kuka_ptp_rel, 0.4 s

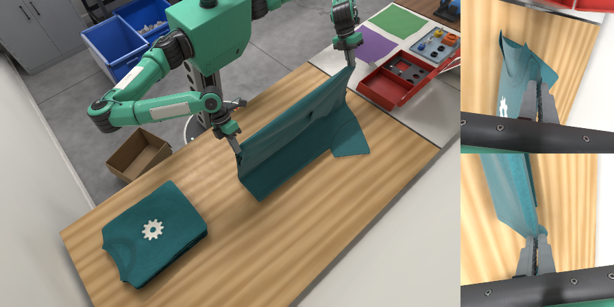R joints 105 65 -92 119 -105 78 -34, 593 -312 1060, 53 1 -85, 85 0 53, 4. L joints 115 66 -104 118 78 -74 -36, 593 328 1065, 53 0 -85, 85 -1 53, 4. Torso joints 582. Base. Camera 1015 -615 1900, -43 28 -86, 63 77 -7

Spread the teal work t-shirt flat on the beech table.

R: PTP_REL {A1 -0.78, A2 2.94, A3 -2.92, A4 5.35, A5 -1.96, A6 -1.45, A7 2.89}
R: GRIP(3.3)
L: PTP_REL {A1 -1.87, A2 3.27, A3 -1.11, A4 5.33, A5 -2.53, A6 0.73, A7 2.60}
L: GRIP(2.3)
